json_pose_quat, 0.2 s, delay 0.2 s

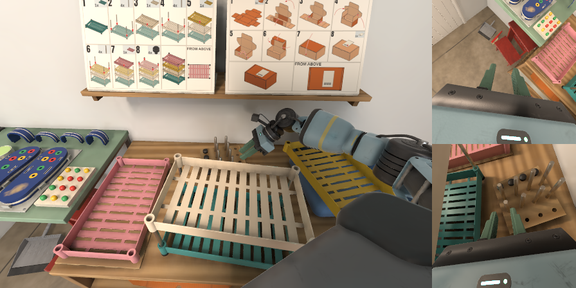R 576 -371 142, 30 61 -73, 89 -46 -2, 28. L 368 493 334, 61 5 -79, 8 -100 0, 35. Base. Head -27 40. Camera 161 -39 630, 68 -35 -64, -45 -89 0
{"right": {"position": [0.576, -0.371, 0.142], "rotation": [0.197, -0.797, -0.480, -0.308], "gripper": 0.028}, "left": {"position": [0.368, 0.493, 0.334], "rotation": [0.011, -0.947, -0.037, -0.320], "gripper": 0.035}, "base": [0.000, 0.000, 0.000], "head": [-0.471, 0.699]}

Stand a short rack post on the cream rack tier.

{"right": {"position": [0.582, -0.372, 0.137], "rotation": [0.197, -0.795, -0.486, -0.305]}, "left": {"position": [0.368, 0.494, 0.334]}, "head": [-0.469, 0.701]}
